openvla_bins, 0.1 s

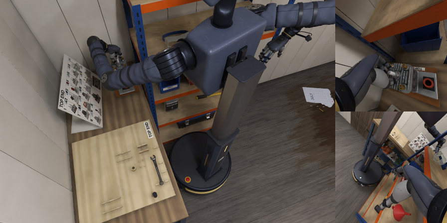R 612 -310 1250, 3 55 83, -88 41 -23, 96, tips 15 -12 123, 21 106 124, 4 106 125, -13 107 122, -28 104 102. L -319 -325 1347, 3 57 82, -57 69 -45, 10, tips 15 -29 125, 15 -65 126, 6 -43 74, -10 -41 65, -22 -39 60. Base. Camera 1135, -4 -55 -83

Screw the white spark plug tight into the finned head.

128 128 128 128 128 128 255 128 128 128 128 128 128 128 128 128 128 128 128 128 128 128 128 128 128 126 107 96 27 128 128 128 128 128 128 128 128 128 128 128 128 128 128 128 128 128 128
